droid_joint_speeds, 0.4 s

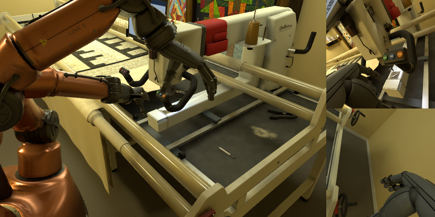R joints -45 38 -13 41 -28 81 29, 525 35 557, 0 0 -100, 100 0 0, 81, tips 13 -10 103, 18 89 104, 3 90 105, -11 90 102. L joints -78 60 -109 138 -12 13 90, 362 356 319, 36 25 -90, 4 -97 -26, 48, tips 13 2 105, 13 -80 105, 6 -36 62, -8 -34 55. Torso joints 136. Camera 539 -437 800, -12 84 -52, 99 13 -1

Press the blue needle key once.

[0.00, 0.00, 0.00, 0.00, 0.00, 0.00, 0.00, 0.00, 0.000, 0.000, 0.000, 0.000, 0.000, 0.000, 0.000, 0.000, 0.000, 0.000, 0.000, 0.000, -0.13, 0.02, -0.07, -0.24, 0.07, 0.16, 0.02, 0.41, 0.000, 0.000, 0.000, 0.000, 0.000, 0.000, 0.000, 0.000, 0.000, 0.000, 0.000, 0.000, 0.000]
